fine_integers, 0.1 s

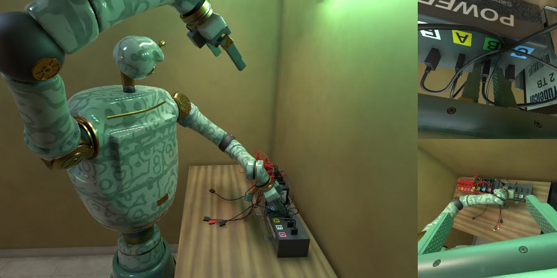R 384 36 691, 23 68 -69, 80 -54 -27, 110. L 512 285 112, 48 27 -84, -50 87 0, 19. Base. Camera 645 -542 700, -46 82 -34, 88 48 -2
38426,3634,69141,-22339,-10287,-7191,11000,51234,28483,11198,-6604,24880,1997,1872,0,0,0

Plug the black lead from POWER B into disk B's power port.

38355,3620,69169,-22336,-10294,-7194,11000,48956,27328,14667,-6284,25189,1165,1872,-3,3,-3
